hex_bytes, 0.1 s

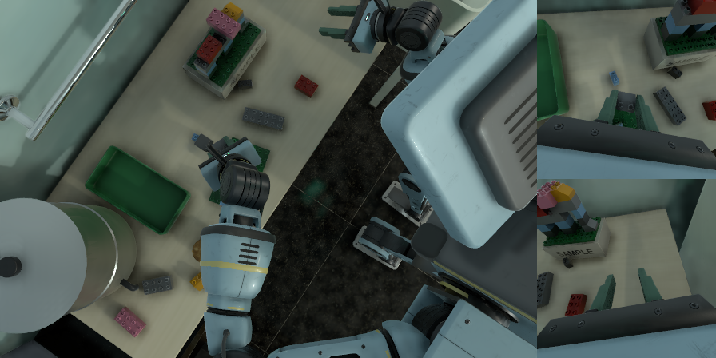R 127 933 439, -74 58 33, 40 0 92, 41. L -115 925 155, -31 81 49, 85 1 53, 30. Base. Camera 1014, -1 100 9, 100 1 0

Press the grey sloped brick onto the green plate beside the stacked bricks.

800800800800800800A1B7F783A7EE7738048C8FFD800800800
